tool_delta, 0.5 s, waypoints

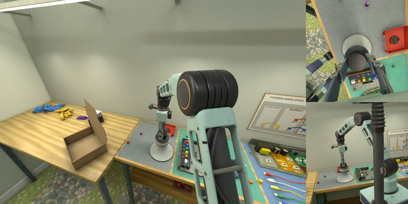R 57 509 539, 1 100 0, 31 0 95, 57. Camera 673, 0 47 88, 100 0 0

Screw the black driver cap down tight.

R500500500500500503539
